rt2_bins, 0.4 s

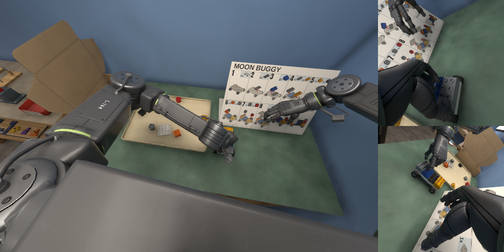R 489 -283 129, 0 0 -100, -11 99 0, 80, tips 13 -7 104, 18 85 106, 3 85 106, -11 86 102, -23 83 88. L 353 -96 62, -7 -3 -100, -73 68 3, 21, tips 14 -16 90, 14 -62 91, 5 -37 60, -8 -35 53, -18 -32 47. Camera 120 14 577, 50 12 -86, 23 -97 0

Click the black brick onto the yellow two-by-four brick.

0 128 128 128 128 128 128 2 128 128 128 128 128 128 128 128 128 128 128 128 128 128 128 128 128 133 128 128 128 192 128 127 128 128 128 128 128 128 129 128 128 129 129 128 129
